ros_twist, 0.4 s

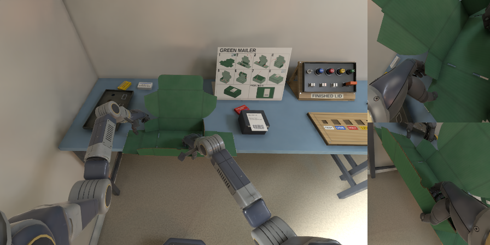R 526 3 815, 3 1 -100, 86 51 3, 60, tips 15 14 124, 21 89 125, 3 88 124, -13 81 122, -28 83 109. L 630 251 845, 1 0 -100, -88 48 0, 58, tips 15 -11 124, 21 -83 125, 4 -84 125, -12 -84 121, -28 -86 109. Base. Camera 110 6 1502, 65 4 -76, 6 -100 0

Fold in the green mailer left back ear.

right_twist: {linear: {x: -0.001, y: 0.000, z: 0.001}, angular: {x: 0.01, y: 0.02, z: 0.01}}
right_gripper: {position: 0.057}
right_thumb: {thumb_x: 0.000, thumb_y: 0.000, thumb_z: 0.000}
right_index: {index_x: 0.000, index_y: 0.000, index_z: 0.000}
right_middle: {middle_x: 0.000, middle_y: 0.000, middle_z: 0.000}
right_ring: {ring_x: 0.000, ring_y: 0.000, ring_z: 0.000}
right_little: {little_x: 0.000, little_y: 0.000, little_z: 0.000}
left_twist: {linear: {x: -0.078, y: -0.153, z: 0.042}, angular: {x: -0.07, y: -0.16, z: 0.23}}
left_gripper: {position: 0.058}
left_thumb: {thumb_x: 0.000, thumb_y: 0.000, thumb_z: 0.000}
left_index: {index_x: 0.000, index_y: 0.000, index_z: 0.000}
left_middle: {middle_x: 0.000, middle_y: 0.000, middle_z: 0.000}
left_ring: {ring_x: 0.000, ring_y: 0.000, ring_z: 0.000}
left_little: {little_x: 0.000, little_y: 0.000, little_z: 0.000}
cmd_vel: {linear: {x: 0.000, y: 0.000}, angular: {z: 0.000}}
